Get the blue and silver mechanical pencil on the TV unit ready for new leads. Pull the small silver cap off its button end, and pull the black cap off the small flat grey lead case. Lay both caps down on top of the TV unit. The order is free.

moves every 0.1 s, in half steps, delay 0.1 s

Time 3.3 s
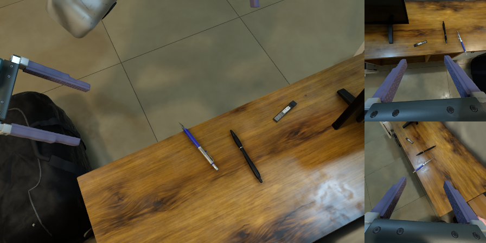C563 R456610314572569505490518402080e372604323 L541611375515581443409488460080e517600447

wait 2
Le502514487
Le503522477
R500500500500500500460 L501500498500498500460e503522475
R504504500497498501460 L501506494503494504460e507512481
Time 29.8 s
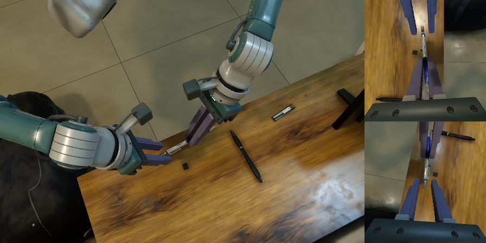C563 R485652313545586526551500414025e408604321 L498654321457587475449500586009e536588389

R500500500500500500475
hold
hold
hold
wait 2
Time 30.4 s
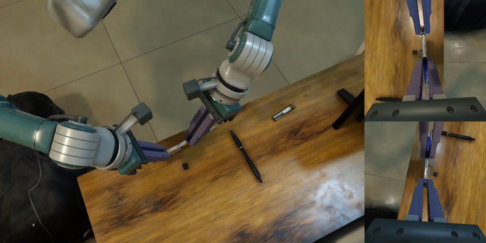C563 R485652313544586526551500414006e408604321 L498654321457587475449500586009e536588389

hold
R498500499
R495498497
R490498493
R483500489
R479498488
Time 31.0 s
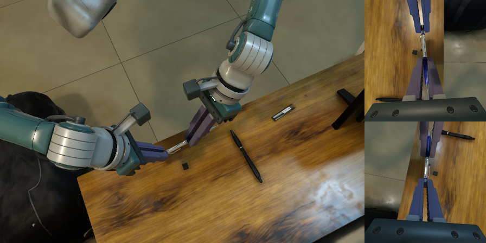C563 R484652312545586526551500414006e407604321 L498654321457587474449500586009e536588389

R478498487
R481498488
R487500494
hold
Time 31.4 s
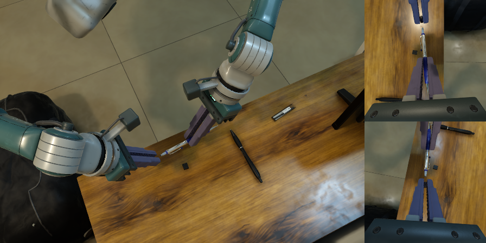C563 R480652310545586526551500414006e404603320 L498654321457587475449500586009e536588389

hold
hold
R503502499500502500506 L501500498504494497506
R504506496 L503502499508484497500
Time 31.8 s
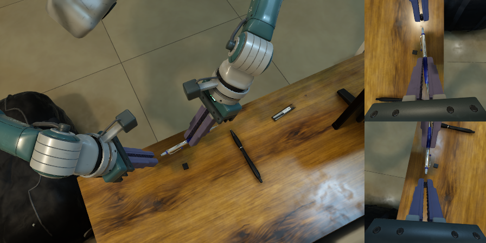C563 R479652310545586526551500414006e404604320 L498654321457587475449500586009e536588389

R508514493501504503500 L505504498512472495500
R511518492499506502500 L507506499514460494500
R514524489499508502500 L508506497517452493500
R515528487499510502500 L509506495517446493500
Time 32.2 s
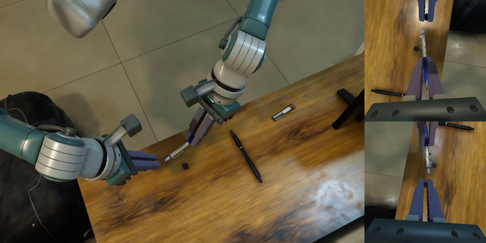C563 R481654308544586525549500413006e406603320 L499655320465590474435496576009e536587388

R515530487499510502500 L509506495515444492500
R514530489499508502500 L511506496512444493500
R511528492499506502500 L510506498510444494500
R507524495 L508506497508442493500e494498486
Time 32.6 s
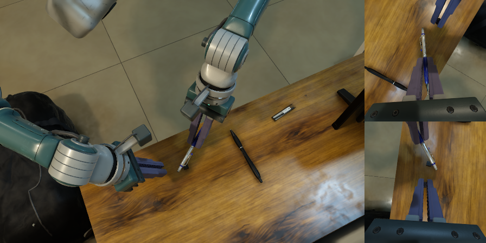C563 R484660306545587522543501410006e410604322 L501656320480594473411494546009e535587386

R502520496498502499500 L508506497506442492500
R498518499 L509506495504442493500
R498516499 L508508497501442494500
R500512500 L508508497499444493500
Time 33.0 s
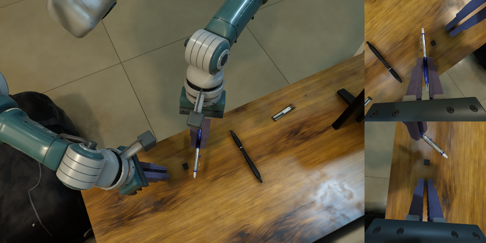C563 R485664305545587521542500409006e411604323 L503657319496596472400497507009e533588382

L510506498496444494500
R500504500 L511506496495442493500
L511506496492442494500
R500502500 L508506497490444493500
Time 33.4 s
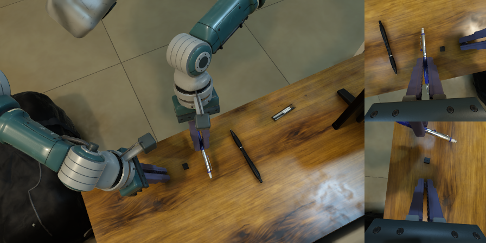C563 R485666305545587521542500409006e412604323 L505658319511595472405502469009e530591380

L508508497487446494500
L508510497487450494500
L507518499489460495500
L504524500493472496500
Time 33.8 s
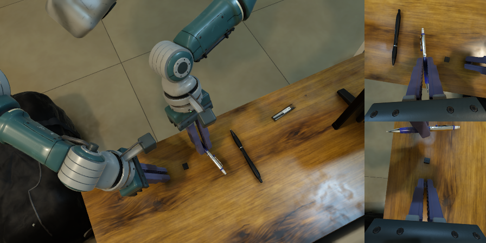C563 R485666305545587521542500409006e412604323 L507660318526592471423502436009e526595377

L502526501496486498500
L502524501
L500518500
R500502500500500500515 L500510500499500502517
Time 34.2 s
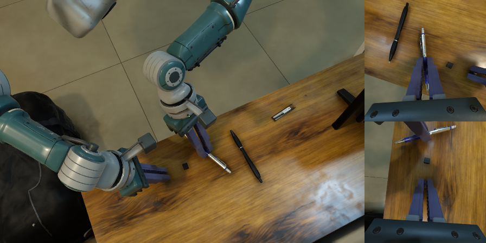C563 R485666305545587521542500409006e412604323 L507665318532591472433501426009e523599376

L500504500
L500502500500500500500
hold
hold
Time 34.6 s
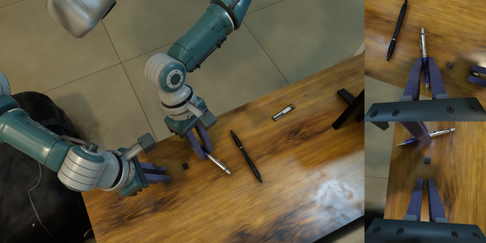C563 R484666306545587521542501409015e412604323 L507666318531591472433500426019e523599376

hold
hold
hold
R501494498 L504496502
R496484498 L503488504
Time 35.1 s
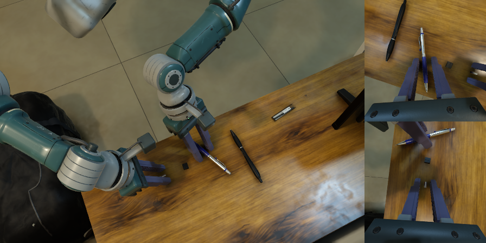C563 R484666305545587521542500409021e412604323 L507666318531591472432500426025e523599376

R491466500 L498472504e511482496
R480450504500500500529 L494458504500500500524
R469438514e454504489 L494442504
R457434523e444506492 L496432504
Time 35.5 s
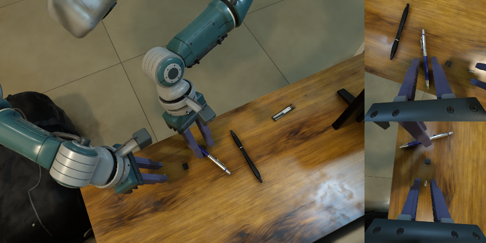C563 R483660306545587521542500409021e408604321 L507661318531591472432500426026e524597376

R451438532502500501500 L496430503
R453444532 L496434503
R463456526 L499448502
R476470517 L500466500
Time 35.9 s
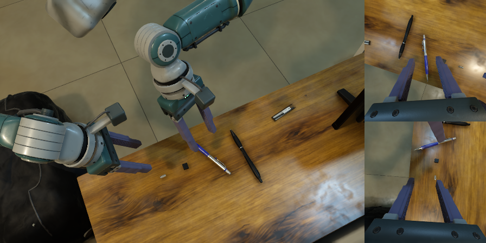C563 R474647311545587520541500409050e396605320 L506648319531591472432500426049e527591375

R488486510 L500484500
L500494500
hold
hold
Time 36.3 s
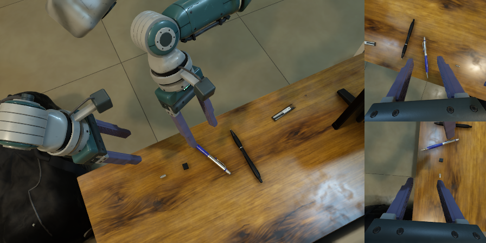C563 R470643313545587521541500409050e393605319 L506643319531591472432500426050e527589374

hold
hold
hold
hold
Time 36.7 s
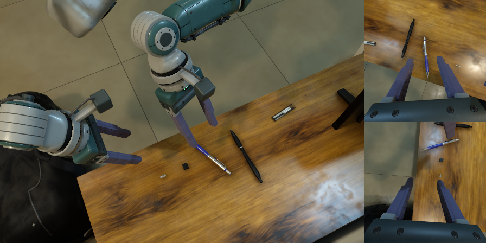C563 R470643313545587521542501409050e393605319 L506643319531591472432500426050e527589374

hold
hold
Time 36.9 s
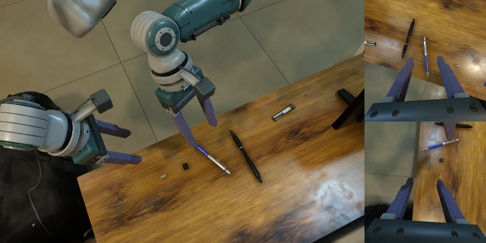C563 R470643313545587521542501409050e393605319 L506643319531591472432500426050e527589374

hold
hold
hold
hold
hold
hold
hold
hold
hold
hold
hold
hold
R500498500
done
